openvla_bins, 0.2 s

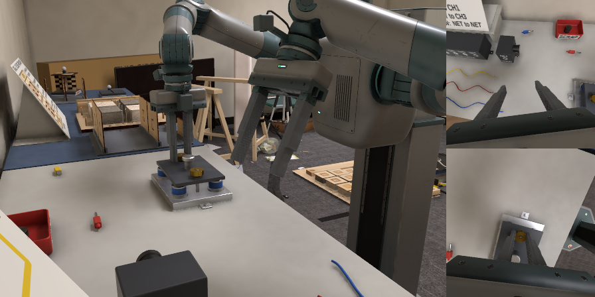R -106 17 991, 1 96 29, 86 -15 49, 27. L 55 20 628, -36 93 -3, -63 -22 74, 80. Base. Camera 371, -1 -96 -29

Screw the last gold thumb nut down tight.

128 128 128 128 130 129 38 128 128 128 128 128 128 159 128 128 128
